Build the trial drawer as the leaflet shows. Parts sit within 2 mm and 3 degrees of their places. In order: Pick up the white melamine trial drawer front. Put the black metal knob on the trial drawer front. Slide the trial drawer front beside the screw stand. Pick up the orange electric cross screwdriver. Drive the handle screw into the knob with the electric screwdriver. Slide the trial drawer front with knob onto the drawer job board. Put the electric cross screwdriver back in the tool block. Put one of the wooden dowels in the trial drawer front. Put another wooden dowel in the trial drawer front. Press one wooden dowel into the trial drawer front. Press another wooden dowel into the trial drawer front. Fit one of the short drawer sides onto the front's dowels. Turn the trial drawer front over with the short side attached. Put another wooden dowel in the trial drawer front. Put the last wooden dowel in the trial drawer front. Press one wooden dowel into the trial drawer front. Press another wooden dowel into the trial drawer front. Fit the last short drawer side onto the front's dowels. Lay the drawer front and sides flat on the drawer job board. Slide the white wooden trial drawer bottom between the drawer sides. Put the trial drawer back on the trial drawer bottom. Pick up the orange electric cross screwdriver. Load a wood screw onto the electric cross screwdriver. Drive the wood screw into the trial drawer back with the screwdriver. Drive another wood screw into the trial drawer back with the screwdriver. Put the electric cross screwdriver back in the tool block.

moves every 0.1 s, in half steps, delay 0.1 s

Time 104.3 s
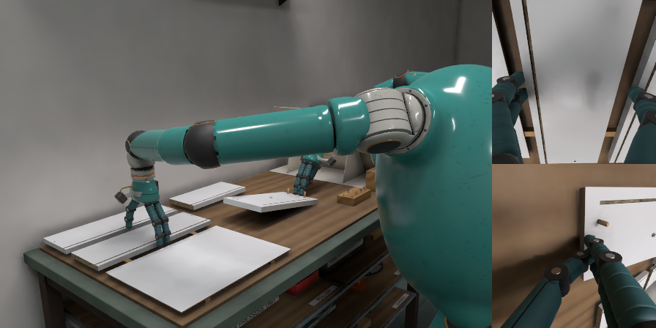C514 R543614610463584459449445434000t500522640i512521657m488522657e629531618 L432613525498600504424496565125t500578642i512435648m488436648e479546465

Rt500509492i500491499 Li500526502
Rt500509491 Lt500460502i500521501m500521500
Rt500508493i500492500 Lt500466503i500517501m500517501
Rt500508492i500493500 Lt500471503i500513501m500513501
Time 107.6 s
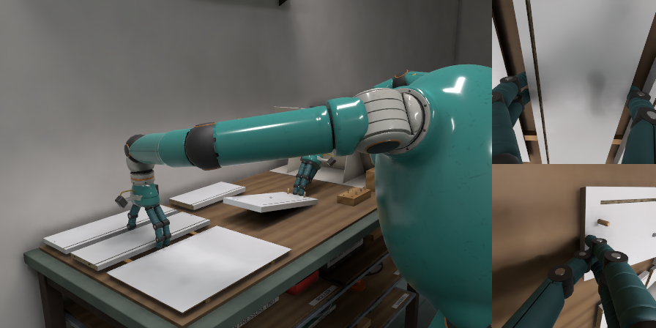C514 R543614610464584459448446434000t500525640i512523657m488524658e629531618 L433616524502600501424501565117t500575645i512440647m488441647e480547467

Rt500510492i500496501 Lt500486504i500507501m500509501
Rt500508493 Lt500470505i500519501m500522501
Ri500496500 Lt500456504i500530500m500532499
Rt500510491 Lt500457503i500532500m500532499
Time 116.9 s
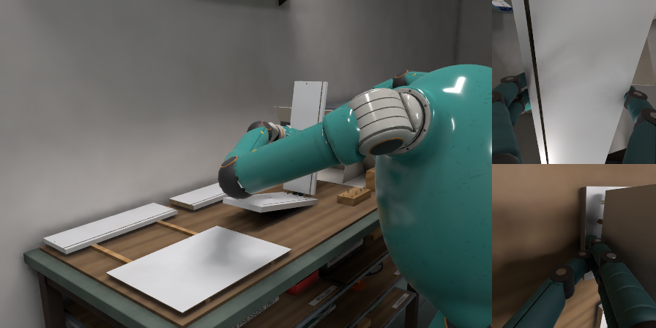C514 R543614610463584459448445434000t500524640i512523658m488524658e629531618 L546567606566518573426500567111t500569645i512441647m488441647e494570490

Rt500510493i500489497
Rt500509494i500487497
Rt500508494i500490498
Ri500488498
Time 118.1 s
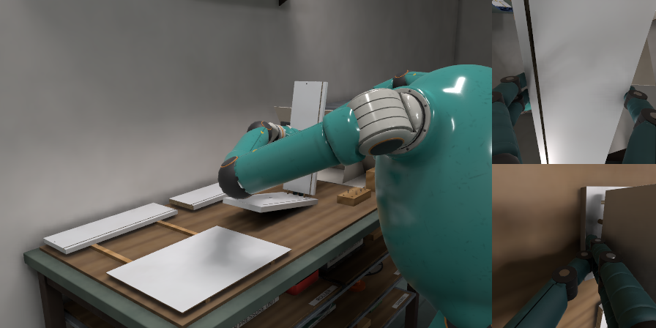C514 R543614610463584459448445434000t500525641i512524658m488524658e629531618 L546567606566518573426500567111t500569645i512441647m488441646e494570490

Ri500489498
Rt500508495i500487497
Ri500484496
Rt500508494i500489497
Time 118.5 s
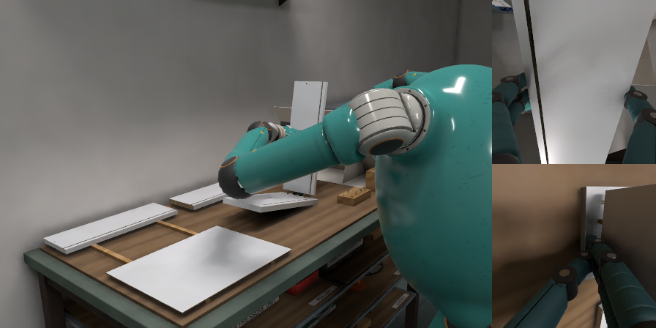C514 R543614610463584459448445434000t500525641i512523657m488524658e629531618 L546567606566518573426500567111t500569645i512441647m488441646e494570490

Rt500506496i500490498
Ri500491499
Rt500506496i500487498m500490499
Rt500505497i500491500
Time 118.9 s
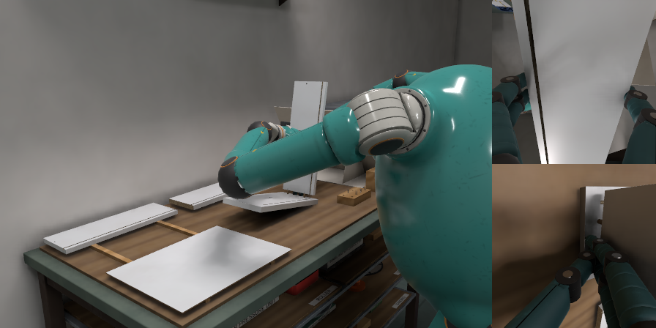C514 R543614610463584459448445434000t500526641i512523657m488524657e629531618 L546567606566518573426500567111t500569645i512441647m488441647e494570490

Ri500488499
Ri500489500m500491499
Ri500490499 L497510498
Ri500491499m500491498 L497514498
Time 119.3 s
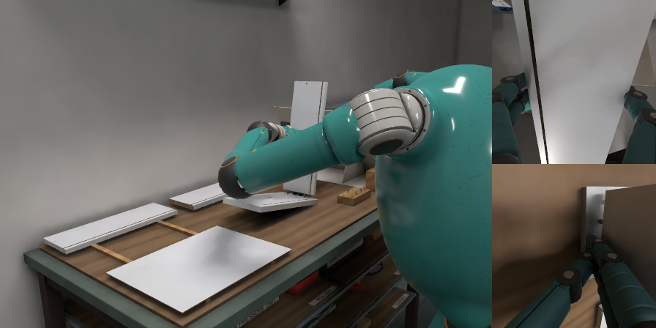C514 R543614610463584459448445434000t500525641i512524658m488525658e629531618 L546567606566518573426500567111t500569645i512441647m488441646e494570490

Rt500506496i500492499 L497518498
Ri500489498m500490499 L497522498
Ri500488497m500490499 L495526497
Ri500490497 L495528497
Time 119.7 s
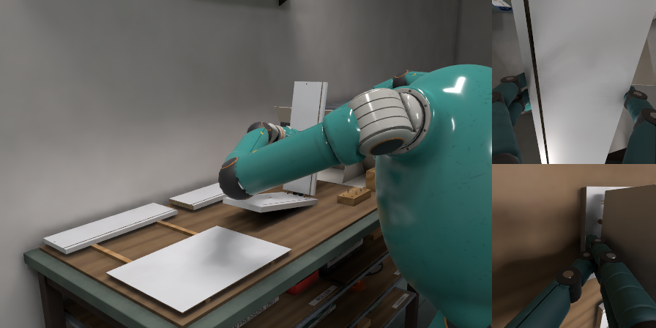C514 R543614610463584460448446434000t500525641i512524658m488524657e629531618 L546568605566518573426500567111t500569645i512441647m488441647e494570490

Rt500506496i500490498m500490499
Ri500489498 L497522498
Ri500487498 L497518498t500457502i500533499m500534499
Ri500491500 L497516498
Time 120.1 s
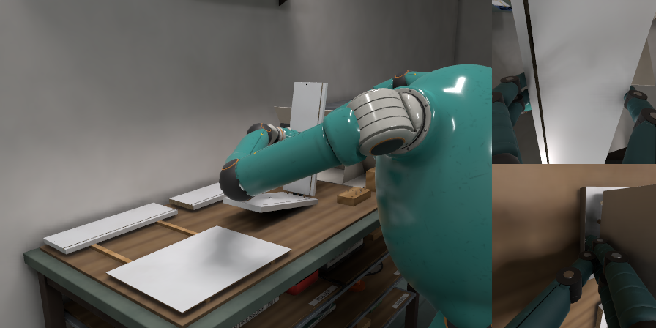C514 R543614610463584459448445434000t500526641i512523657m488524657e629531618 L546568605566517573426500567111t500569645i512441647m488441647e494571490

Ri500487499m500491499 L497514498
Rt500505496i500490500m500491498
Ri500490499
Rt500506496i500492499m500490498
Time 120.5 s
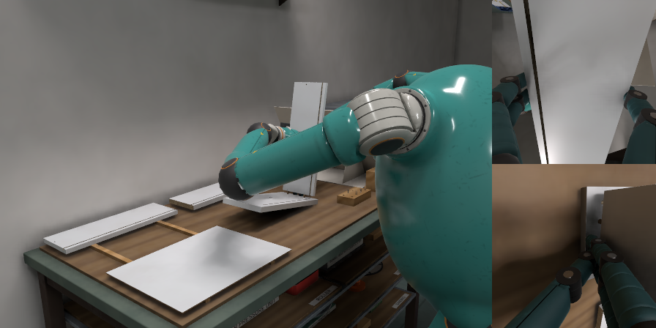C514 R543614610463584459448445434000t500525641i512524658m488524657e629531618 L546568605566518573426500567111t500569645i512441647m488441646e494571490

Rt500508494i500492498
Ri500492498m500489499
R501508498t500507495i500493499
R506494506t500508495i500494500m500490500
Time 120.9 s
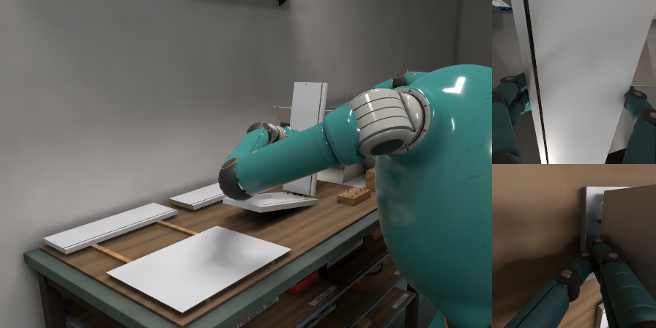C514 R543614610464584459448446434000t500525641i512524657m488523657e629531618 L546568605566518573426500567111t500569645i512441647m488441646e494570490

R515476514
R518454523t500508494i500495500m500491499
R524440529t500506496i500496500m500489499e528462501
R531426534t500506496i500495499m500493499e533456500
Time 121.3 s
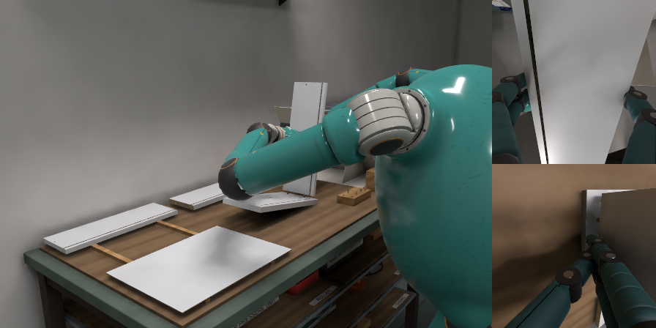C514 R546609613464584460448446434000t500525641i512524658m488525658e632528619 L546568605566518573426500567111t500569645i512441646m488441646e494570490

R535416539t500507495m500494499e539458499
R537410542t500507496i500494499m500491498e540460497
R535412541m500489498e534462495
R523444527m500489497
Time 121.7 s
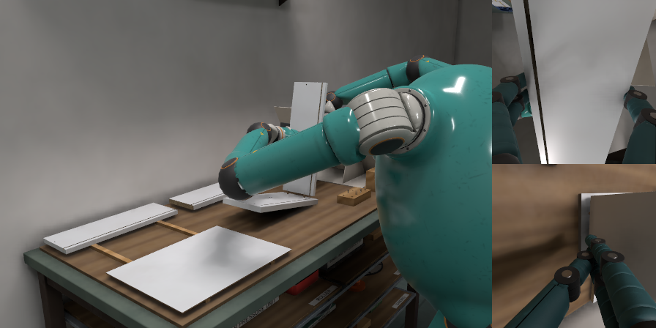C514 R554591621464584460448446433000t500524642i512523657m488525658e641518618 L546568605566518573426500567111t500569645i512441646m488441646e494570490

R508482510
Rt500508495
Ri500495500m500496498
Rm500495499
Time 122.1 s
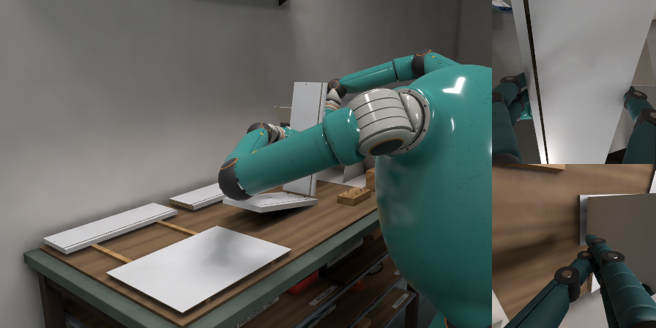C514 R557583624464584460448446433000t500525641i512524657m488522656e644515618 L546568605566518573426500567111t500569645i512441646m488441646e494570490

Rt500506496
R499504502i500494500m500495500
Ri500493499
Ri500492499m500495500
